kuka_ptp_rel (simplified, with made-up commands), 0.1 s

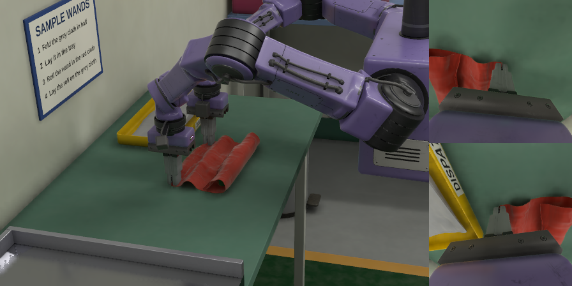R joints 104 23 65 86 -51 -85 -9, 537 -82 813, 1 0 -100, -100 -2 -1, 2. L joints 121 19 39 89 -35 -66 -26, 542 133 813, 0 0 -100, 100 2 0, 2. Torso joints 649. Base. Camera -43 1386 1559, 32 -84 -43, -94 -34 -4

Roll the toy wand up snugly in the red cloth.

R: PTP_REL {A1 0.72, A2 0.10, A3 0.10, A4 0.21, A5 0.73, A6 -0.55, A7 0.17}
R: GRIP(4.0)
L: PTP_REL {A1 0.79, A2 0.21, A3 0.13, A4 0.34, A5 0.53, A6 -0.62, A7 0.13}
L: GRIP(5.1)
